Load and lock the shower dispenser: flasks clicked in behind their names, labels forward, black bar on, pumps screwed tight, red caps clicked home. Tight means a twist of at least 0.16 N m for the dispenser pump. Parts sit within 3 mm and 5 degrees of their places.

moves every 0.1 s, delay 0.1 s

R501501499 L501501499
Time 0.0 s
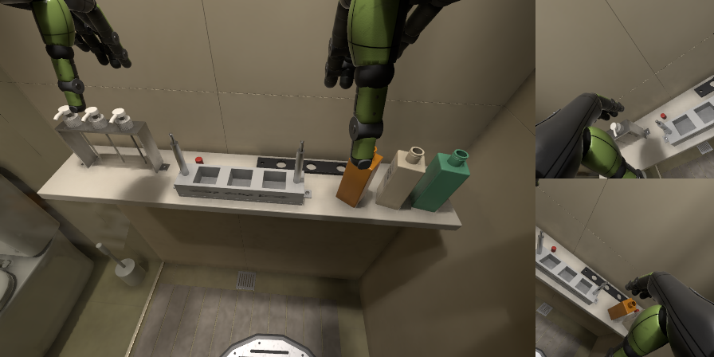C549 R518530293501600500503500600096t515488623i521606624m504606625r487607622l472604602e593495268 L445537324500600501497501400096t515512623i521394624m504394625r487393622l472396602e389500246 E502549

R501498499 L501498499
R501492500e500490500 L501492500e501490500
R501484500e500481500 L501483500e500481500
R501477500e499476500 L501476500e501476500
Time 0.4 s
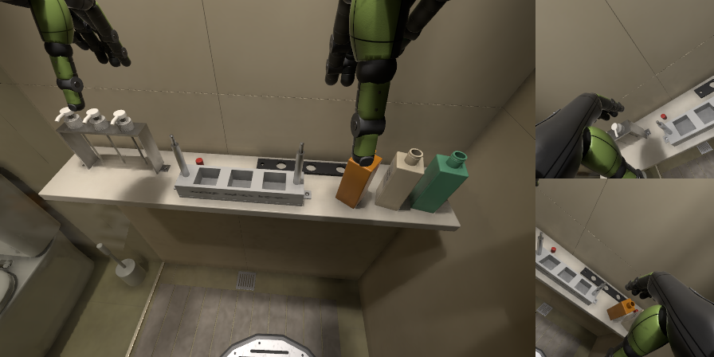C549 R518529293501600500503500600096t515488623i521606624m504606625r487607622l472604602e593496268 L445537324501600501497501400096t515512623i521394624m504394625r487393622l472396602e389501246 E502549

R501474499e499477499 L501474499e502477499
R500477499e499478499 L501477499e501478499
R501481499e499479499 L501480499e500479500
R501482499e500479500 L500481499e500479500
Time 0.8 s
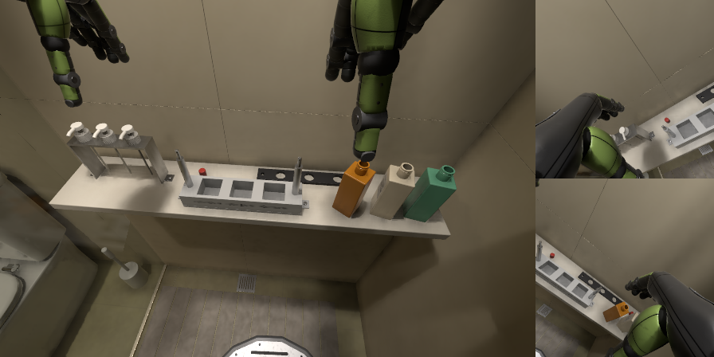C549 R518528293501600500503500600096t515488623i521606624m504606625r487607622l472604602e593496267 L445535324500600501497501400096t515512623i521394624m504394625r487393622l472396602e389500246 E502549

R501483499e500479500 L500483500e500479500
R501489499e501483501 L501490499e499483500
Re501491500
hold
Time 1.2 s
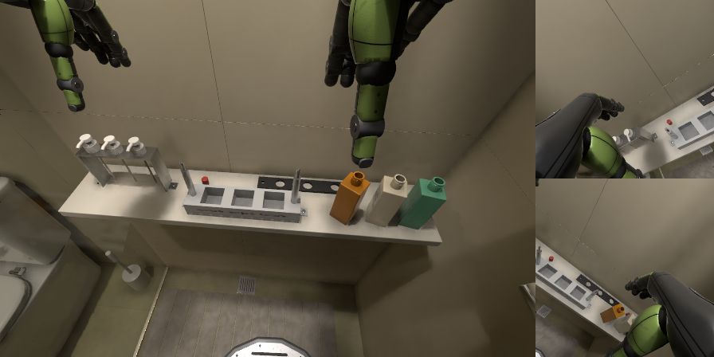C549 R518530293501600500503500600096t515488623i521606624m504606625r487607622l472604602e593495268 L445537324500600501497501400096t515512623i521394624m504394625r487393622l472396602e389500246 E502549

hold
hold
hold
hold
L502499499499501497500
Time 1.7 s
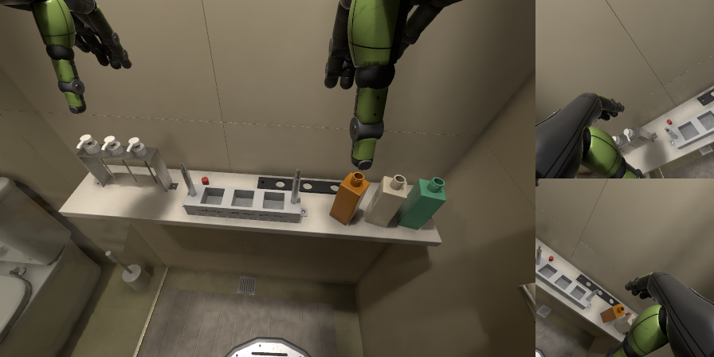C549 R518530293501600500503500600096t515488623i521606624m504606625r487607622l472604602e593495268 L445537324500600501497501400096t515512623i521394624m504394625r487393622l472396602e389500246 E502549

L505497499497503492500e499501498
L508493499496504487500e498501496
L510487500496505482500e497503496
L510480502497507477500e494506496
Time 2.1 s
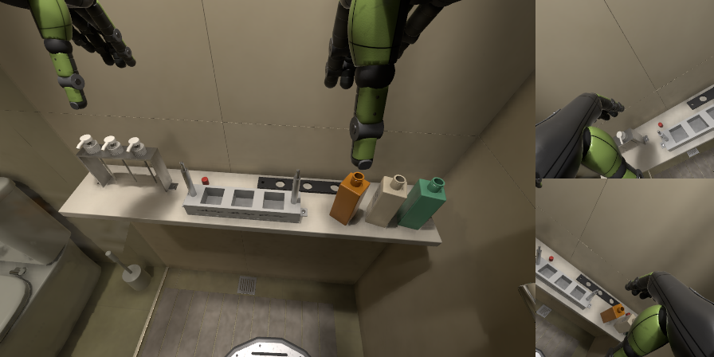C549 R518530293501600500503500600096t515488623i521606624m504606625r487607622l472604602e593495267 L447536323511599497493498400096t515512623i521394624m504394625r487393622l472396602e388500245 E502549

L508473505499507473500e494506495
L505466508502505472500e494506495
L501463510505503473500e494506495
R501501499 L497462511506502475500e495505496
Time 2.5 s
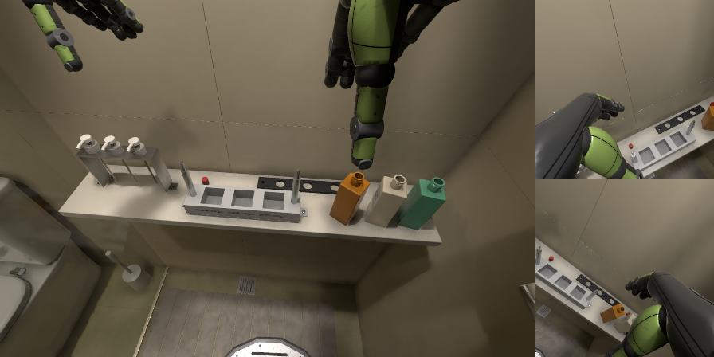C549 R518530293501600500503500600096t515488623i521606624m504606625r487607622l472604602e593495267 L452524326546589493483501401096t515512623i521394624m504394625r487393622l472396602e386503243 E502549

L495467509506500480500e496504497
L495477506505499486500e497503498
L497487503503500492500e499502499
L500495501501500497500
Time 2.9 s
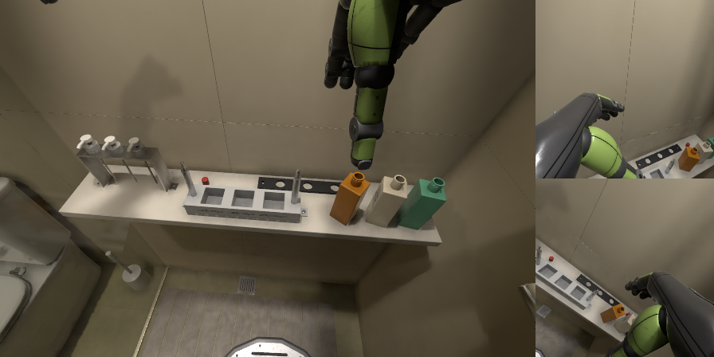C549 R518530293501600500503500600096t515488623i521606624m504606625r487607622l472604602e593495268 L450510330570572499484514402096t515512623i521394624m504394625r487393622l472396602e384505242 E502549

hold
hold
L501501498
B500499502
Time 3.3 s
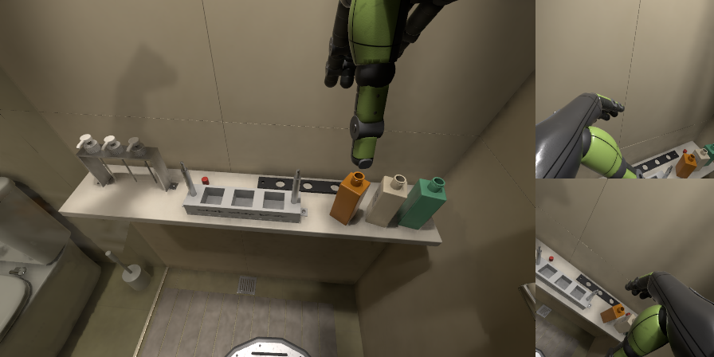C549 R518530293501600500503500600096t515488623i521606624m504606625r487607622l472604602e593495267 L450508331572570499484515403096t515512623i521394624m504394625r487393622l472396602e384505242 E502549

B499496513
B499490531
B498484548
B498480558
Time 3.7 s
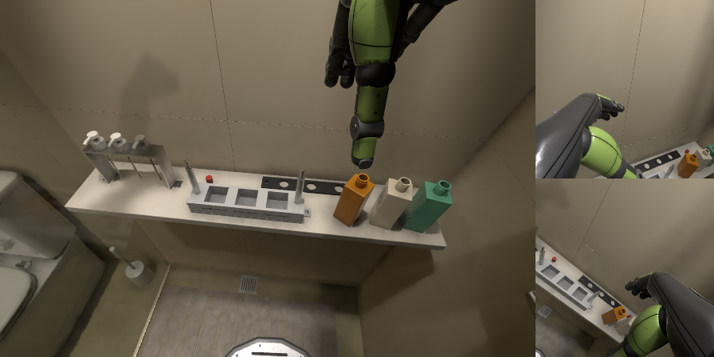C549 R518530293501600500503500600096t515488623i521606624m504606625r487607622l472604602e594495267 L450508331572569499484515402096t515512623i521394624m504394625r487393622l472396602e385505241 E502549

B498480559
B498483552
B498487539
B499493521
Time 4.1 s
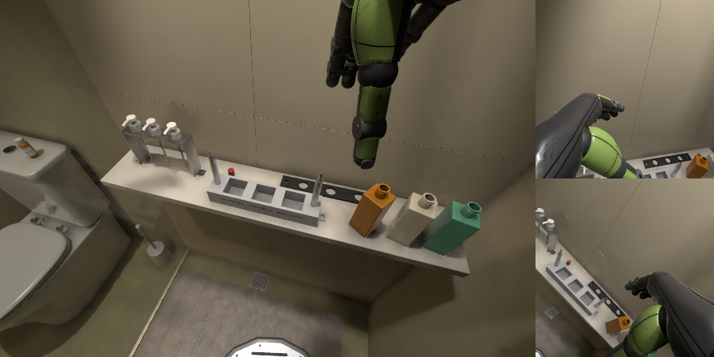C549 R518529293500600500503500600096t515488623i521606624m504606625r487607622l472604602e593495268 L450507331572570499484515403096t515512623i521394624m504394625r487393622l472396602e383505242 E502549

hold
hold
hold
hold
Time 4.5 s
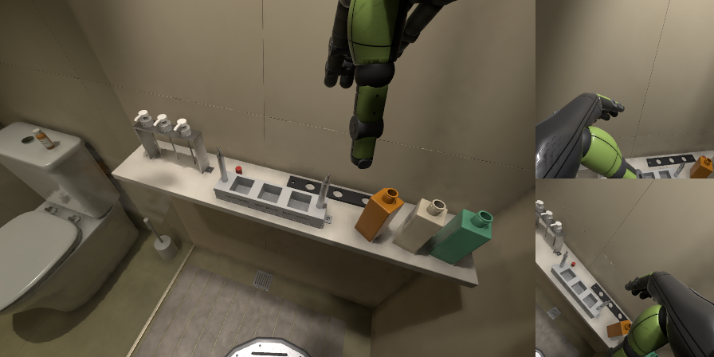C549 R518530293501600500503500600096t515488623i521606624m504606625r487607622l472604602e593495267 L450508331572570499484515402096t515512623i521394624m504394625r487393622l472396602e384505242 E502549

hold
hold
hold
L499501501500498500500
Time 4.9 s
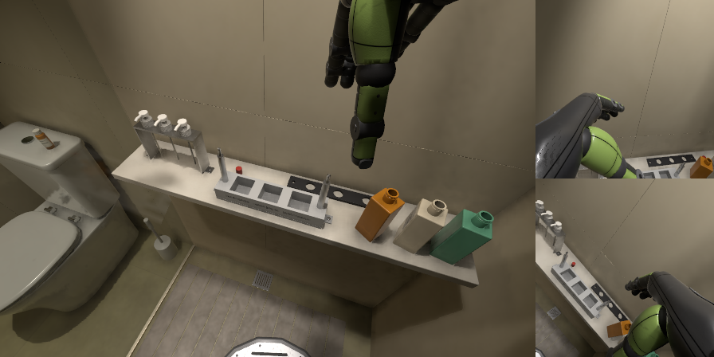C549 R518530293501600500503500600096t515488623i521606624m504606625r487607622l472604602e593495267 L450508331572570499484515402096t515512623i521394624m504394625r487393622l472396602e384505242 E502549

L497501503500495500500
L496500505500493500500
L494499507500490499500e502497496
L492498509500487499500e502497494
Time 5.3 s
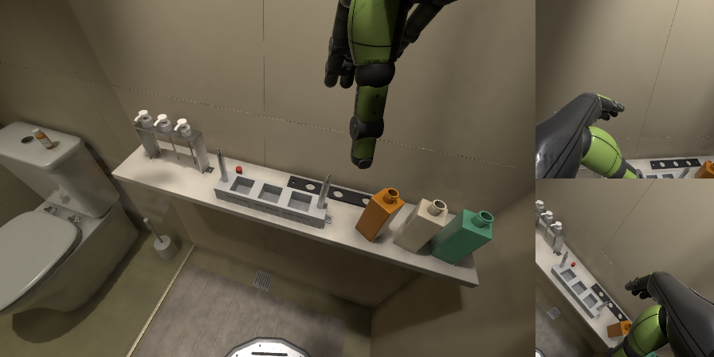C549 R518530293501600500503500600096t515488623i521606624m504606625r487607622l472604602e593495267 L449508332572569503490515402096t515512623i521394624m504394625r487393622l472396602e384504240 E502549

L490497510501485498500e503495492
L487494511503483498500e504494490
L484492512504482496500e505494488
L482489511506482495500e506493486
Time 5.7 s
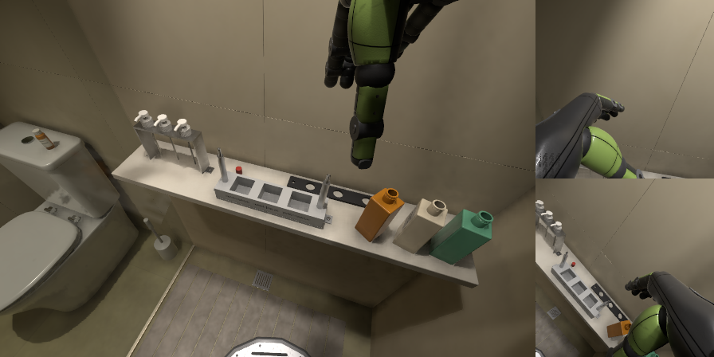C549 R518530293501600500503500600096t515488623i521606624m504606625r487607622l472604602e593495267 L443506338571567520512517402096t515512623i521394624m504394625r487393622l472396602e385503237 E502549

L481485509507481494500e506493485
L481481507509482492500e506494484
L481478504511484491500e507494482
L482475499513486490500e507494480
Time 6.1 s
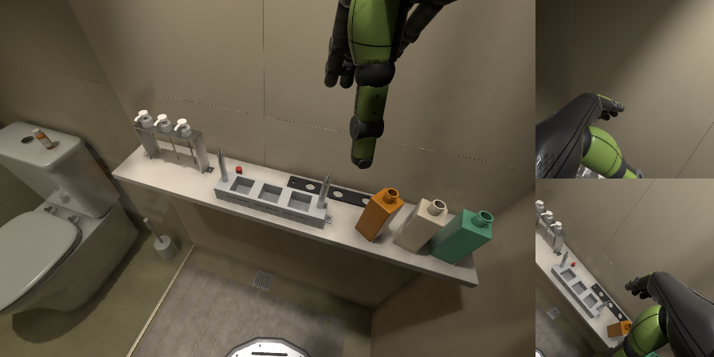C549 R518529293501600500503500600096t515488623i521606624m504606625r487607622l472604602e593495268 L435499344569556546540524411096t515512623i521394624m504394625r487393622l472396602e387500231 E502549

L483472495514488489500e507495479
L485471492516492489500e506497480
L488472491518497493500e505499483
L493476491518501497500e503500488
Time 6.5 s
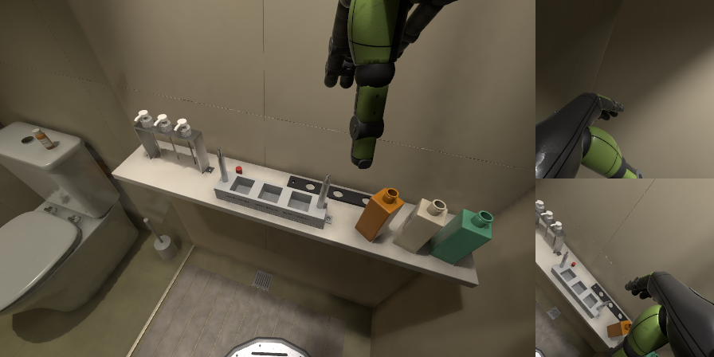C549 R518530293501600500503500600096t515488623i521606624m504606625r487607622l472604602e593495268 L427486343566534567558533425096t515512623i521394624m504394625r487393622l472396602e390499222 E502549

L499482491517506501500e501501493
L506489489514510503500e500501495
L510496486510512505500e500501495
L514504484506514506500e500501495
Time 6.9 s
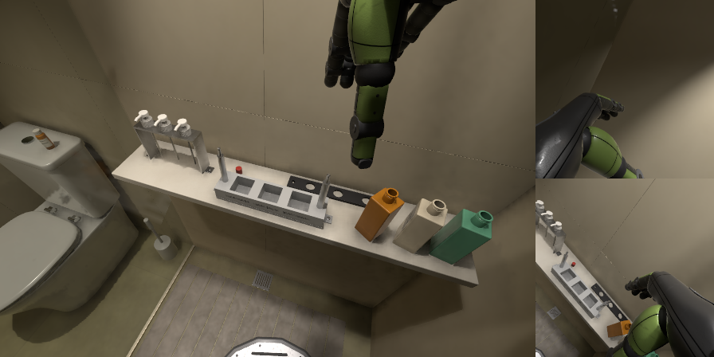C549 R518529293501600500503500600096t515488623i521606624m504606625r487607622l472604602e593495268 L425477339572517567552551431096t515512623i521394624m504394625r487393622l472396602e390499218 E502549

L516512482503516507500e502500495
L516520481499516508500e502500495
L514526481495516508500e503499495
L512530480491515509500e502499495
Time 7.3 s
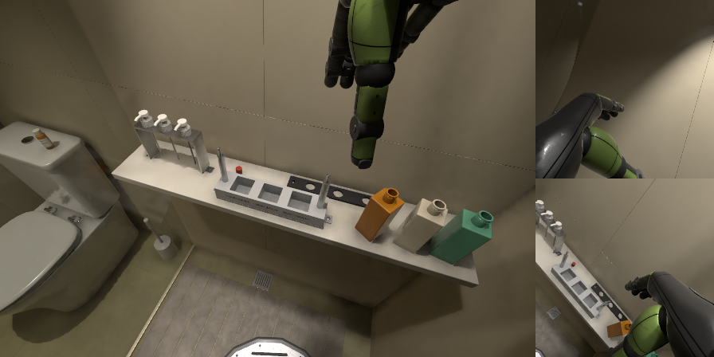C549 R518530293501600500503500600096t515488623i521606624m504606625r487607622l472604602e593495268 L432482331583522551531558425096t515512623i521394624m504394625r487393622l472396602e390500216 E502549

L509533480489514509500e502499495
L505534481487512509500e502499496
L502535482486510509500e502500497
L500534483486508509500e502500497
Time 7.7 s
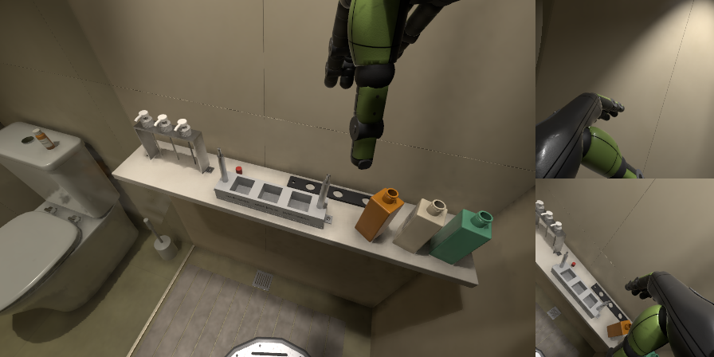C549 R518530293501600500503500600096t515488623i521606624m504606625r487607622l472604602e593495268 L435496322588539529507548412096t515512623i521394624m504394625r487393622l472396602e390501214 E502549

L499532484486507508500e502499498
L498528486487505507500e501499498
L496524487489504507500e501499498
L496520489491503506500e501499499
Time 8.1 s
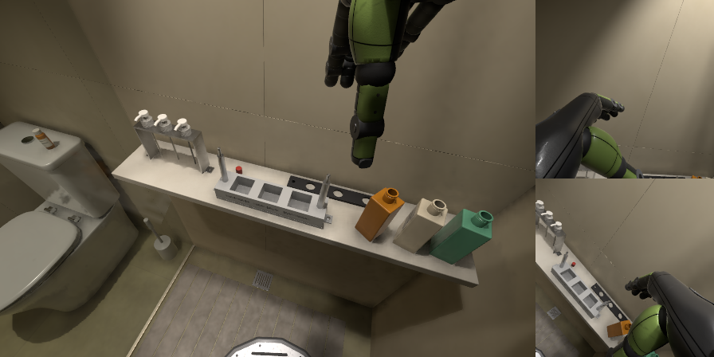C549 R518529293501600500503500600096t515488623i521606624m504606625r487607622l472604602e593495268 L434510315584553511494529404096t515512623i521394624m504394625r487393622l472396602e390501213 E502549

L497516492492502504500e501499499
L499511494494501503500e501499500
L500506497
hold
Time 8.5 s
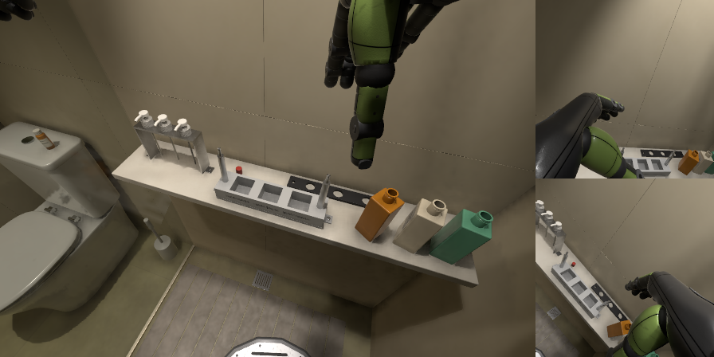C549 R518530293501600500503500600096t515488623i521606624m504606625r487607622l472604602e593495268 L432517311581558502490517402096t515512623i521394624m504394625r487393622l472396602e390502212 E502549

hold
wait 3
L503501499
hold
hold
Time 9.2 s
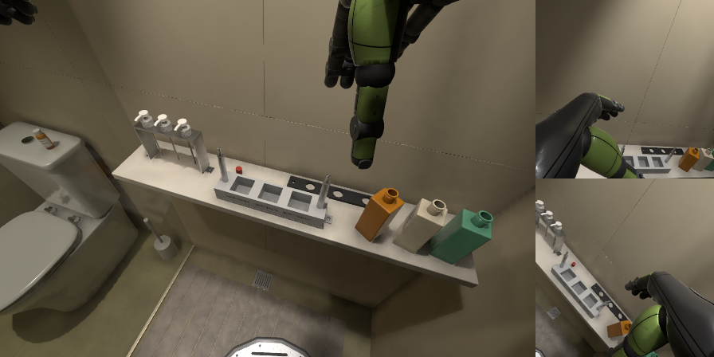C549 R518530293501600500503500600096t515488623i521606624m504606625r487607622l472604602e593495268 L432518311581559501489516402096t515512623i521394624m504394625r487393622l472396602e390502212 E502549

hold
L499494508508498501500
L496487519518494502500
L489481530528488505500
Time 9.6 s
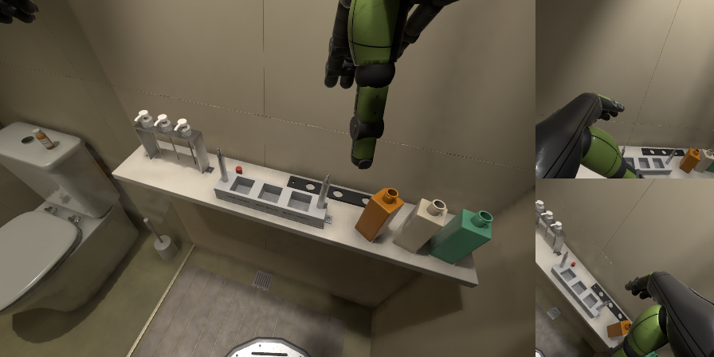C549 R518530293501600500503500600096t515488623i521606624m504606625r487607622l472604602e593495268 L432517312580559505490521403096t515512623i521394624m504394625r487393622l472396602e390502212 E502549

L480478536533483509500
L470480537531477514500
L461487535525472518500
L454498529516469521500
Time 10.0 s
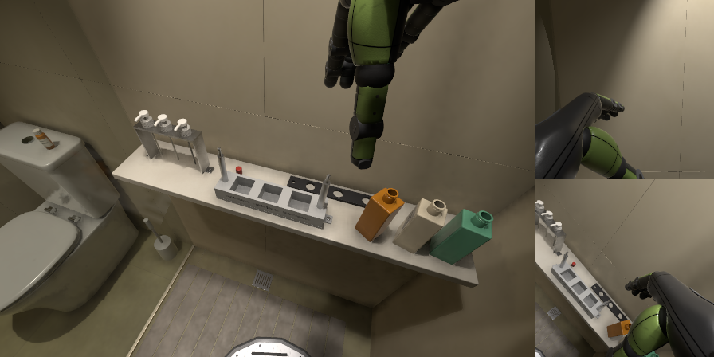C549 R518530293501600500503500600096t515488623i521606624m504606625r487607622l472604602e593495268 L423508328566558548506560420096t515512623i521394624m504394625r487393622l472396602e384509213 E502549

L452507521509469522500
L465508511503478516500
L481508503499488510500
L489507500497493506500
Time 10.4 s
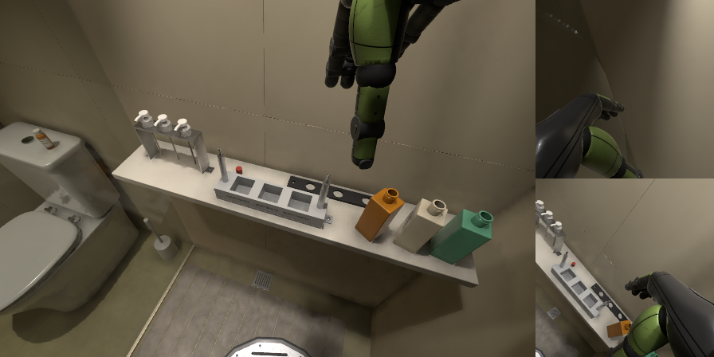C549 R518530293501600500503500600096t515488623i521606624m504606625r487607622l472604602e593495268 L403509339524561576516575435096t515512623i521394624m504394625r487393622l472396602e390502212 E502549

L491507499497494505500
L491507499497495504500
L492507499498495505500
L492507499498494505500
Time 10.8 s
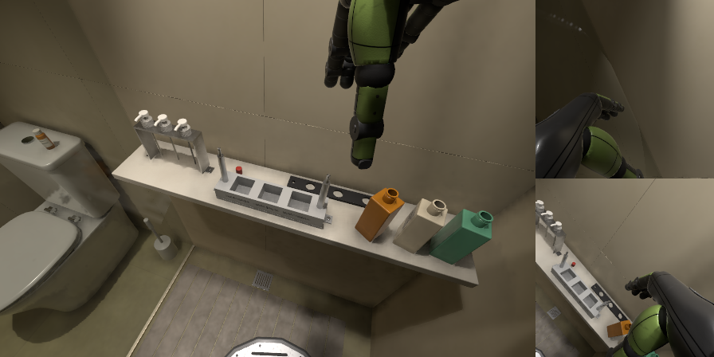C549 R518530293501600500503500600096t515488623i521606624m504606625r487607622l472604602e593495268 L398512338513565575516573434096t515512623i521394624m504394625r487393622l472396602e395497212 E502549

L492507499497495505500
L492506500497495504500
L492506500498495504500e508493503
L492507499497495505500e503497501
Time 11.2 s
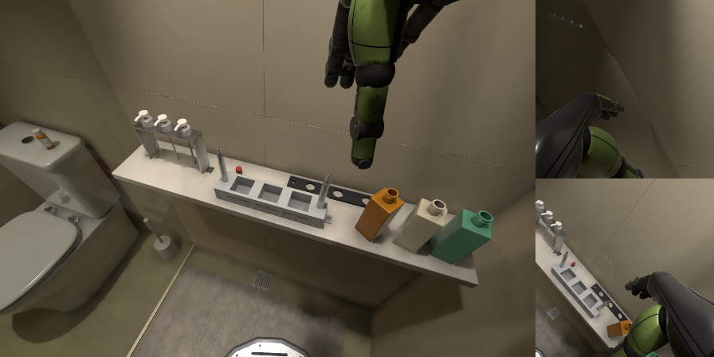C549 R518530293501600500503500600096t515488623i521606624m504606625r487607622l472604602e593495268 L393514338503568573516572432096t515512623i521394624m504394625r487393622l472396602e399494212 E502549

L492508497496495505500e501500500
L492510496495495505500e501500499
L493511495494496505500e500500499
L494510495494497505500e501499499
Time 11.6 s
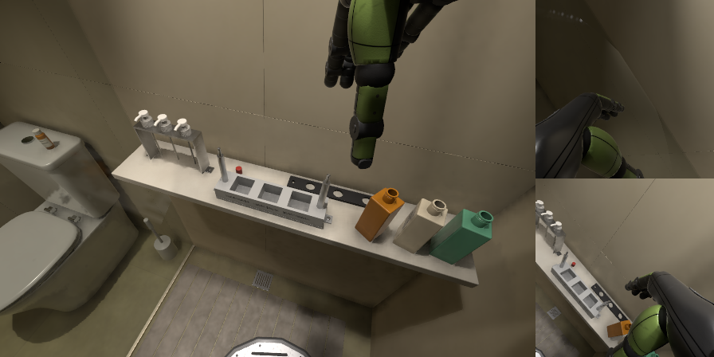C549 R518529293501600500503500600096t515488623i521606624m504606625r487607622l472604602e593495268 L389517337493572569517569430096t515512623i521394624m504394625r487393622l472396602e399494212 E502549

L495510495494497505500e503498500
L494510495494497505500e505496501
L494510496494496505500e505495501
L494511496494496505500e505496502
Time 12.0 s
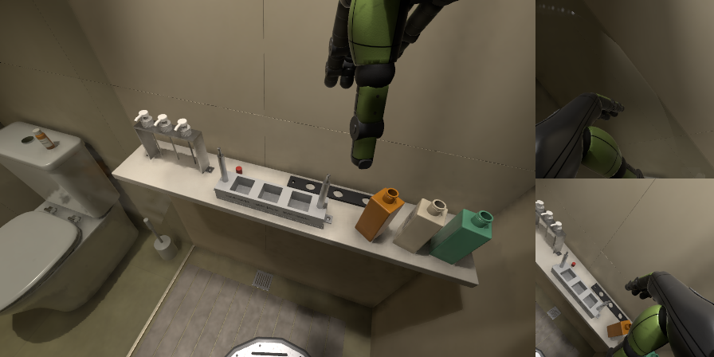C549 R518530293501600500503500600096t515488623i521606624m504606625r487607622l472604602e593495268 L385522335485577562516564425096t515512623i521394624m504394625r487393622l472396602e399494212 E502549

L494511496494497504500e505496502
L491516490490496506500e504497500
L487528480481494511500e499501499
L486537472474495513500e491508499
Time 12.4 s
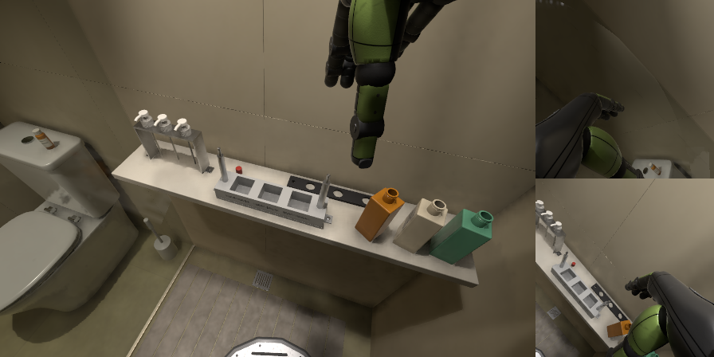C549 R518529293501600500503500600096t515488623i521606624m504606625r487607622l472604602e593495268 L381527332476582552516557419096t515512623i521394624m504394625r487393622l472396602e399493212 E502549

L490533473474498510500e484513499
L495525478479500507500e484514500
L499513487489500504500e491508500
Le497503500
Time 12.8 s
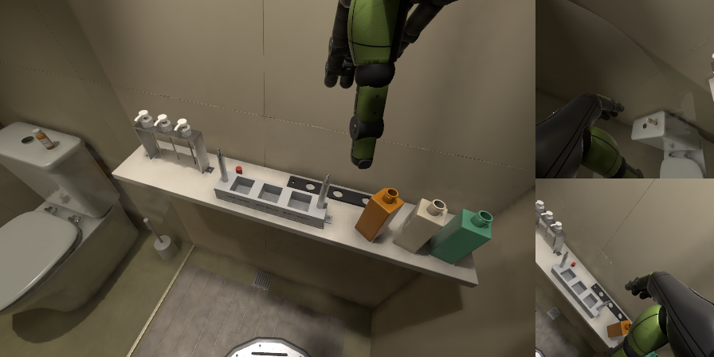C549 R518530293501600500503500600096t515488623i521606624m504606625r487607622l472604602e593495268 L375540321461590521513528405096t515512623i521394624m504394625r487393622l472396602e394498212 E502549

hold
hold
Le497503501
Le486514501
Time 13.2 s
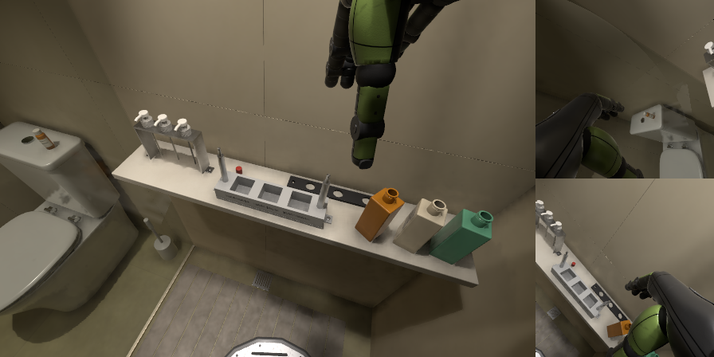C549 R518530293501600500503500600096t515488623i521606624m504606625r487607622l472604602e593495268 L376541319460590518513525404096t515512623i521394624m504394625r487393622l472396602e393499212 E502549

Le475526502
Le471533505
Le472535508
Le474537511
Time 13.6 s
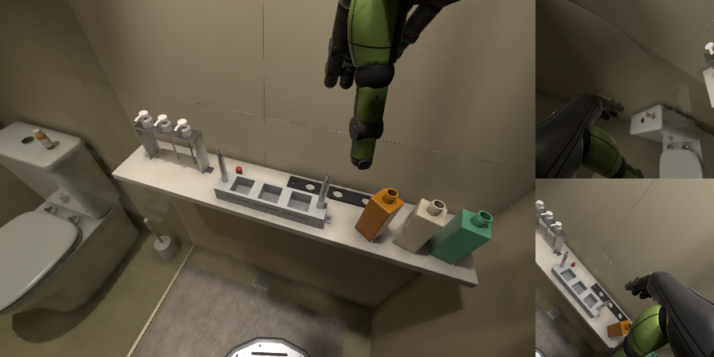C549 R518530293501600500503500600096t515488623i521606624m504606625r487607622l472604602e593495268 L375542319460590518513525404096t515512623i521394624m504394625r487393622l472396602e384508213 E502549

Le477536514
Le479537517
Le481537519
L501501500e484536521
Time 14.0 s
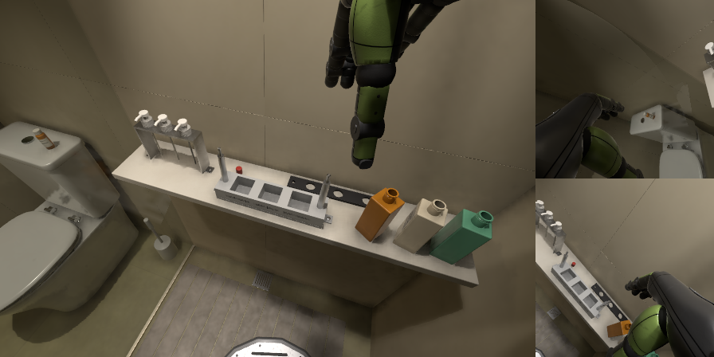C549 R518530293501600500503500600096t515488623i521606624m504606625r487607622l472604602e594495268 L376541319460590518513526404096t515512623i521394624m504394625r487393622l472396602e374524218 E502549

Le487535525
Le490532524
Le493528522
Le495524520
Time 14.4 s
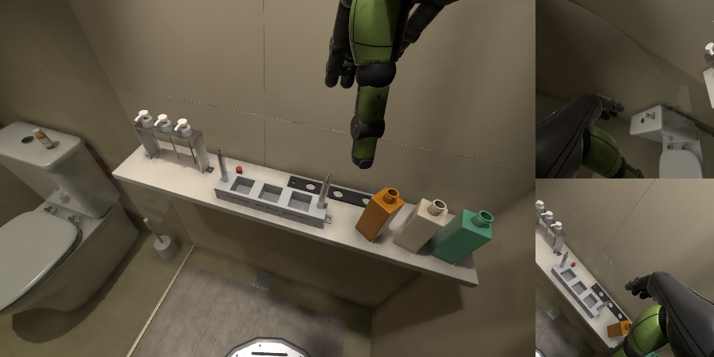C549 R518530293501600500503500600096t515488623i521606624m504606625r487607622l472604602e594495268 L376541320460590519513526404096t515512623i521394624m504394625r487393622l472396602e368540227 E502549

Le497519518
hold
Le498510512
hold
